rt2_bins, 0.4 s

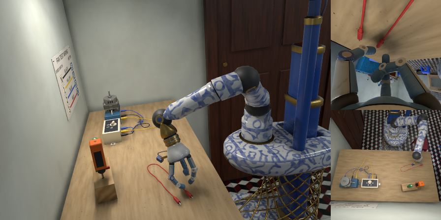R 459 290 43, -26 45 -85, -92 -38 8, 21, tips 0 -34 142, -18 -10 95, 0 -1 140. Base. Camera 613 1056 664, -11 -91 -39, -98 16 -10

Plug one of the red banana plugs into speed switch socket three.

0 128 129 126 127 129 127 218 128 128 128 128 128 128 128 128 128 128 128 128
